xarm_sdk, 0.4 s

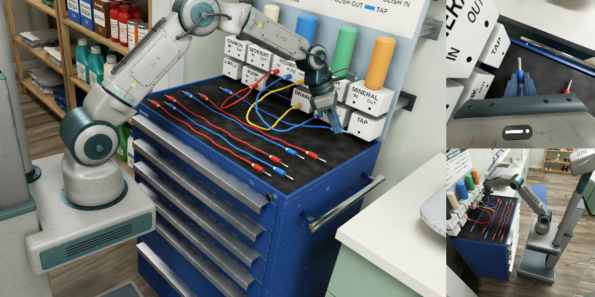R 720 -208 58, 32 -39 -86, -81 -59 -4, 14. Base. Camera -207 -839 588, 54 67 -51, 81 -58 8
arm.set_servo_cartesian([719.8, -208.3, 58.2, -177.5, -30.3, -55.0])
arm.set_gripper_position(111)
base.move(0.0, 0.0, 0.0)

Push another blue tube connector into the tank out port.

arm.set_servo_cartesian([707.1, -194.5, 61.6, -178.3, -29.9, -36.1])
arm.set_gripper_position(1)
base.move(0.1, 0.0, 0.0)
